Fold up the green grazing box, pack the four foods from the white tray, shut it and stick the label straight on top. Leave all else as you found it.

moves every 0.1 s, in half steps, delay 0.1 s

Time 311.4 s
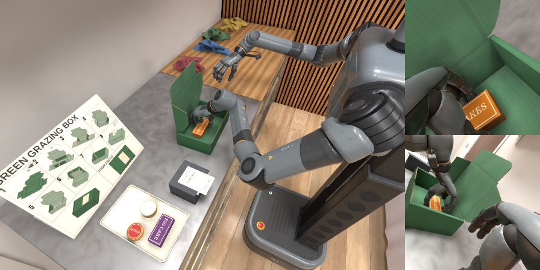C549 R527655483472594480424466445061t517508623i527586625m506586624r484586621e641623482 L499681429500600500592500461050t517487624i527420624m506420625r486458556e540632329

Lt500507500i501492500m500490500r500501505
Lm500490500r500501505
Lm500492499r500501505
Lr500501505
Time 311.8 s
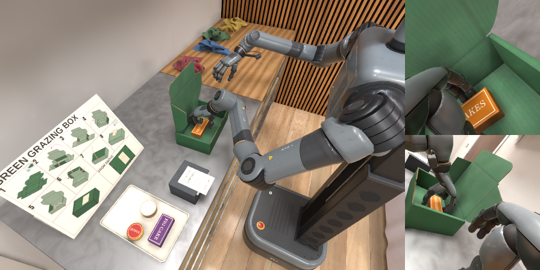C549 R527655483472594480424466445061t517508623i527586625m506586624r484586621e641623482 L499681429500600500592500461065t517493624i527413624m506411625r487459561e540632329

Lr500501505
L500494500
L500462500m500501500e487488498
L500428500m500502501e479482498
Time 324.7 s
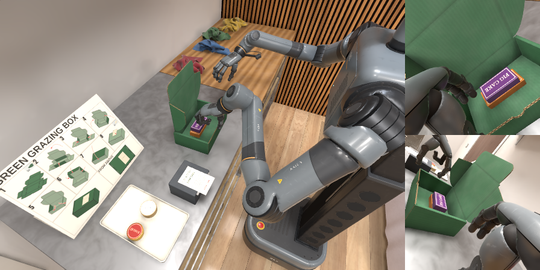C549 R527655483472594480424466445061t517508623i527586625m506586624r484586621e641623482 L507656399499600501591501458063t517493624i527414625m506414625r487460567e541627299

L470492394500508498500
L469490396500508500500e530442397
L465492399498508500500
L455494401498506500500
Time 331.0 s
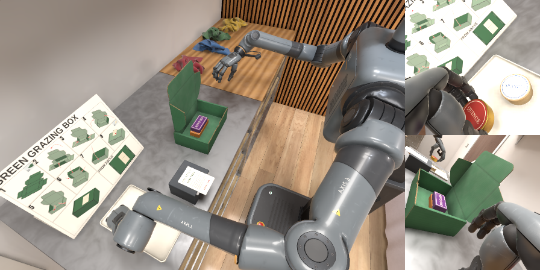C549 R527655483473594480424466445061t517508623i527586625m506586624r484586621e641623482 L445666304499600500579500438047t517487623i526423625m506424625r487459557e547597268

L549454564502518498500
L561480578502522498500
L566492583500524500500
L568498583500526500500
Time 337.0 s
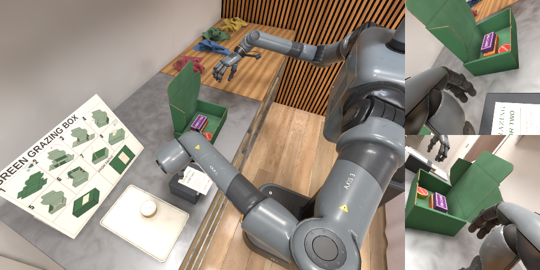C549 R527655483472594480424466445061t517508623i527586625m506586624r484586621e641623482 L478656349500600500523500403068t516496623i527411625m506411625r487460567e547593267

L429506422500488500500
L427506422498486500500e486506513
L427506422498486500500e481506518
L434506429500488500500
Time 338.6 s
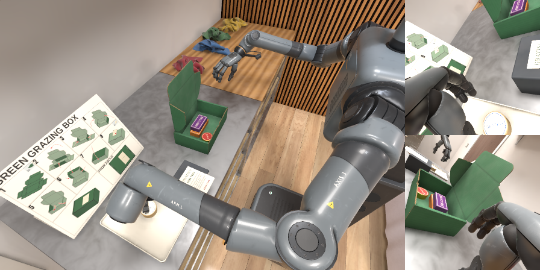C549 R527655483472594480424466445061t517508623i527586625m506586624r484586621e641623482 L452659322500600500537500407069t516496623i527411625m506411625r487460567e542597273

L494584503500498500500
L496578501
L500564500t500501500i500499500
L502546500
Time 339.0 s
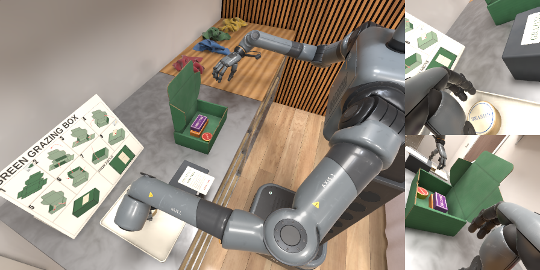C549 R527655483473594480424466445061t517508623i527586625m506586624r484586621e641623482 L451677323500600500538500408075t517499623i528408625m506407625r487460567e541605277

L502524500
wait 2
L500500500
Lt500496500i500503500m500503500
Lt500494500i500505500m500505500
Lt500494500m500505500
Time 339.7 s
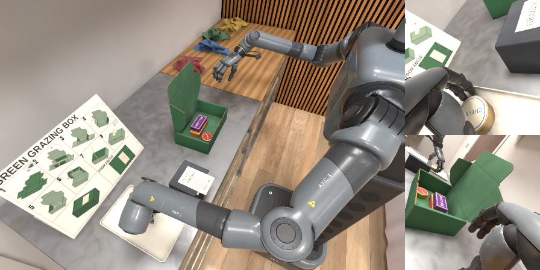C549 R527655483472594480424466445061t517508623i527586625m506586624r484586621e641623482 L452681323500600500538500408073t517498623i528409625m506409625r487460567e541608279

Lt500494500i500505500m500505500
Lt500494500i500505500m500505500
Lt500495500i500505500m500505500
Lt500495500i500505500m500505500
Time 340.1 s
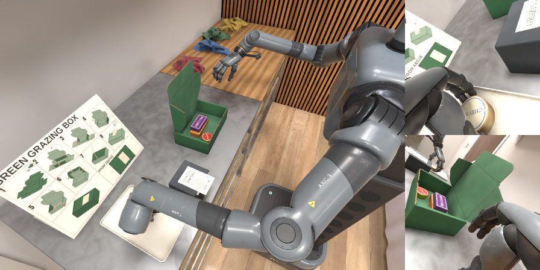C549 R527655483472594480424466445061t517508623i527586625m506586624r484586621e641623482 L452681323500600500538500408061t517491623i527414625m506414625r487460567e541608279

Lt500496500i500505500m500505500
Lt499500500i500505500m500505500
Lt500498500i500501500m500501500
Lt500492500i500502500m500502499r500500498
Lt501485499i500504500m500504499r500500497
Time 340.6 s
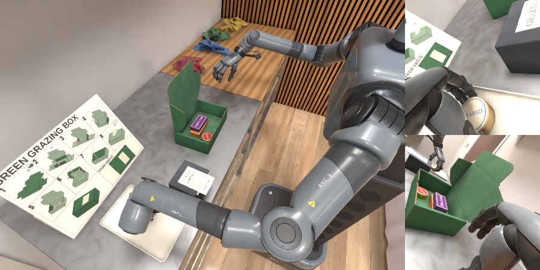C549 R527655483472594480424466445061t517508623i527586625m506586624r484586621e641623482 L452681323500600500538500408054t517489623i527419625m506419625r487460567e541608279

Lm500505499r500500497
Lt501486499i499507500m500507499r500500497
Li499508499r500500497
Lm500508499r500500497
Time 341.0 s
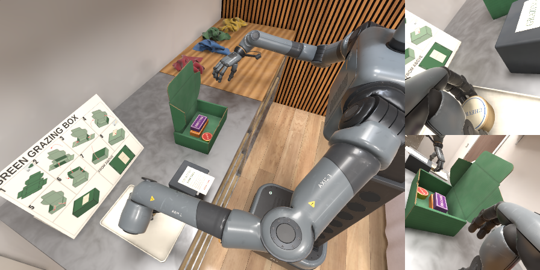C549 R527655483472594480424466445061t517508623i527586625m506586624r484586621e641623482 L452681323500600500538500408052t517487624i527419625m506419625r487460563e541608279

Lr500500497
L500492500
L500454500r500499497
L500412500e504452469
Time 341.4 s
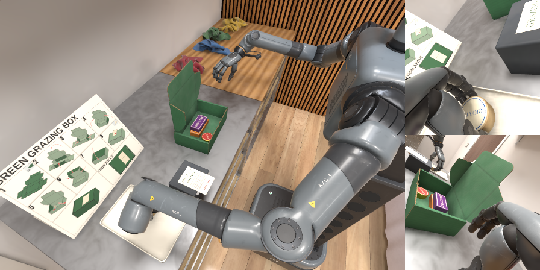C549 R527655483473594480424466445061t517508623i527586625m506586624r484586621e641623482 L452680323500600500538500408051t517487624i527420625m506420625r487459560e541608279

L505392505
L513394514500502500500i500506499r500499498
L536424538500508500500
L558458562500512498500
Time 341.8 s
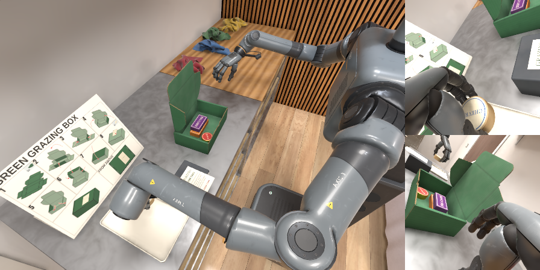C549 R527655483472594480424466445061t517508623i527586625m506586624r484586621e641623482 L454658325499600499537500407051t517487624i527420624m506420625r487458557e542597273

L571482576502514498500
L573492578502516500500
L576498580500516500500e507492493
L576498580500516500500e500490498
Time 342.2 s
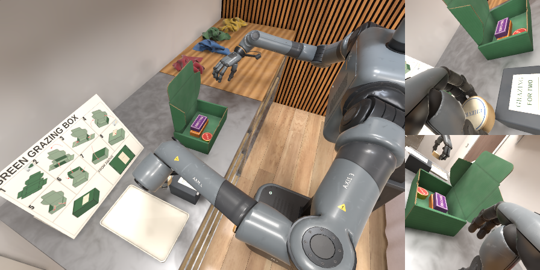C549 R527655483473594480424466445061t517508623i527586625m506586624r484586621e641623482 L471654343499600499525499403051t517487624i527420624m506420625r486458556e546593268

L576500582502516498500
L574500580502516498500
L574498580500516500500
L574498582500514500500
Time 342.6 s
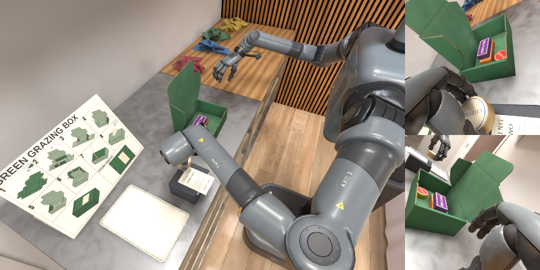C549 R527655483473594480424466445061t517508623i527586625m506586624r484586621e641623482 L485654358500600499515499401051t517487624i527420624m506420625r486458556e545593269

L569500585502514500500t502486498m500506499r500499500
L561502590502514500500
L551504598502512500500
L541506602500510500500
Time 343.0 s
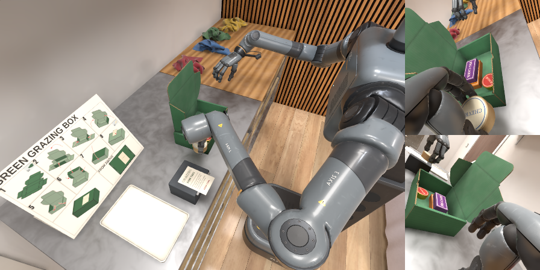C549 R527655483472594480424466445061t517508623i527586625m506586624r484586621e641623482 L499655377500600500505500400051t517487624i527419624m506420625r486457556e542599274

L535506603500508500500
L536506605500508500500
L534506606502508500500
L533506604502508500500
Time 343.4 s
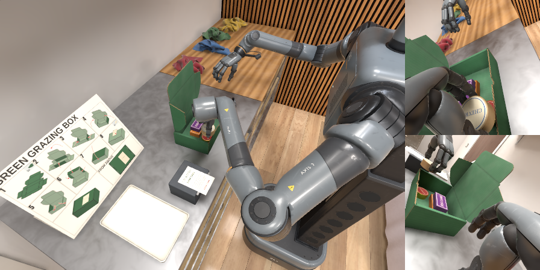C549 R527655483473594480424466445061t517508623i527586625m506586624r484586621e641623482 L507656400500600499499499400051t517487624i527419624m506420625r486457556e534610289

L533506604500508500500
L529510602500508502500
L520526598502506502500
L507546584
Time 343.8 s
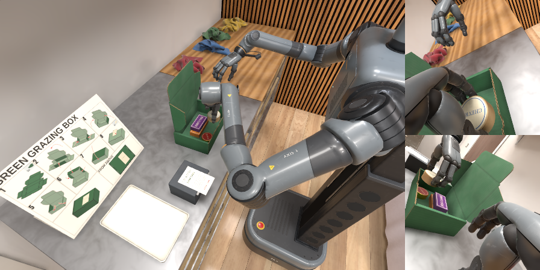C549 R527655483473594480424466445061t517508623i527586625m506586624r484586621e641623482 L513658422500600499493499400051t517487624i527419624m506420625r486457556e529616309

L501574551
L499596516
L500592498
L499570494
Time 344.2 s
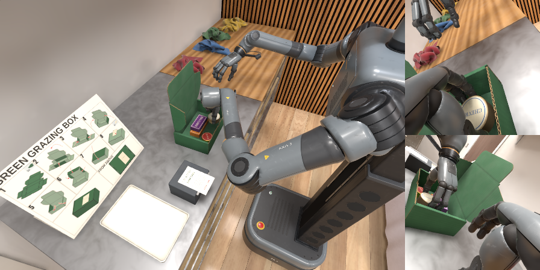C549 R527655483473594480424466445061t517508623i527586625m506586624r484586621e641623482 L513677432500600500492500400051t517487624i527419624m506420625r486457556e532623322

L497538496
L502514498500500500500
hold
hold
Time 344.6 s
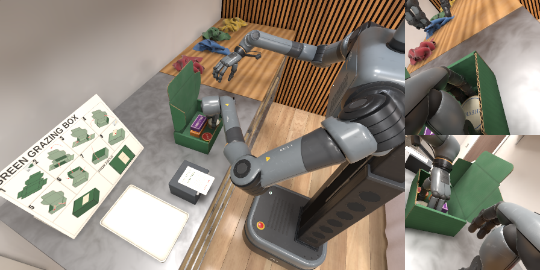C549 R527655483472594480424466445061t517508623i527586625m506586624r484586621e641623482 L513681431500600500492500400051t517487623i527419624m506420625r486457556e533625322

L500504498t501489499i500505500m500505499
Lt500496500i500502500m500502500
Lt500501500i500499500m500499500
Lt500501500i500499500m500499500
Lt500502500i500498500m500498500
Lt500502500i500497500m500498500
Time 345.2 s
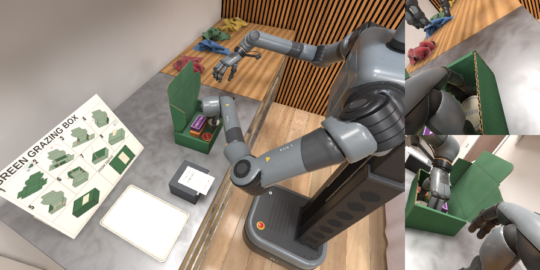C549 R527655483472594480424466445061t517508623i527586625m506586624r484586621e641623482 L513682431500600500492500400055t517489623i527418624m506418625r486457556e533625322

Lt500506500i501495500m500494500r500501502
Lt500509500i501492500m500491500r500500504
Lt500507500r500501506
Lr500502509
Lr500502509
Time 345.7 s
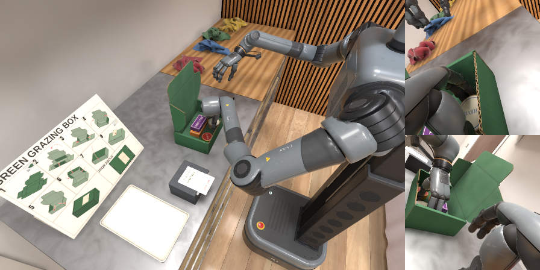C549 R527655483472594480424466445061t517508623i527586625m506586624r484586621e641623482 L513682431500600500492500400071t517497624i528410624m506410625r487457560e533625322

Lr500502508
L500496500r500500506
L500468500r500500504
L498432502r500500503
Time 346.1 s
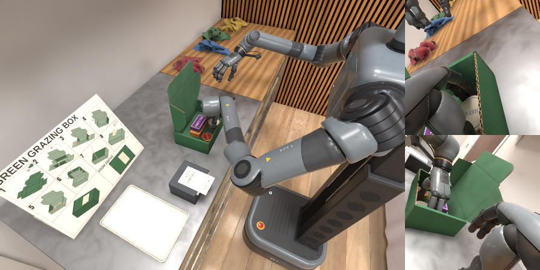C549 R527655483472594480424466445061t517508623i527586625m506586624r484586621e641623482 L513681431500600500492500400073t517498623i528409624m506408625r487460570e533625321

L500408502r500500497
L500406500r500500495
L500438500
L500480500
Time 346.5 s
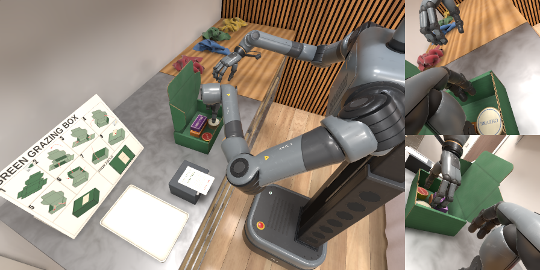C549 R527655483472594480424466445061t517508623i527586625m506586624r484586621e641623482 L513664431499600500492500400073t517498623i528409624m506408625r487460569e529620320

hold
hold
L499498486500486500500t500497500i500504500m500503500
L497498472500472500500t500491500i499510500m500508500
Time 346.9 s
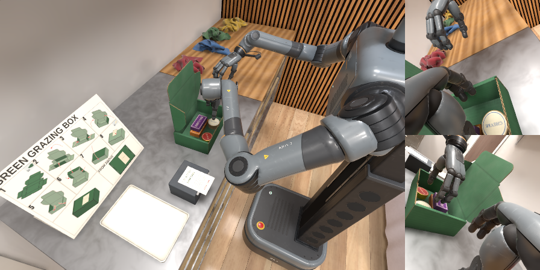C549 R527655483472594480424466445061t517508623i527586625m506586624r484586621e641623482 L513662431500600500492500400073t517498623i528409624m506408625r487460567e528619320

L498498466500466500500t500487500i499513500m500512500
L498500466500464500500t500488500i499513500m500512500e514510465
L498500468500464500500t500489500i499512500m500512500e516512466
L496500468500466500500t500490500i500505500m500511500
